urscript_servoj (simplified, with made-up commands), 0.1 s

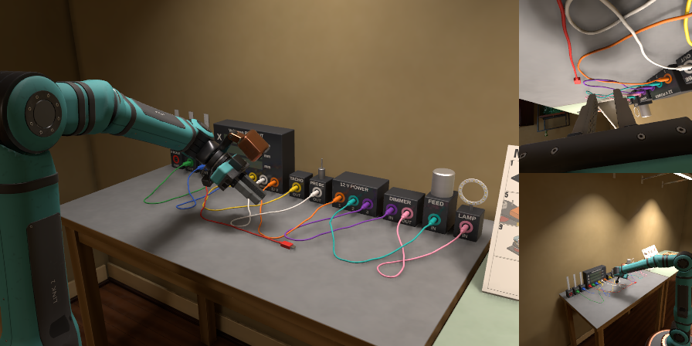R joints -35 0 114 -54 74 109, 627 180 88, 46 -63 -63, 81 58 1, 26. Camera 23 -783 561, 50 80 -34, 84 -54 -3
servoj([-0.6047, -0.0033, 1.9980, -0.9451, 1.2899, 1.9084])
rq_move(195)

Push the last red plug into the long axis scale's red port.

servoj([-0.4912, 0.0032, 1.9899, -0.8803, 1.4161, 1.9913])
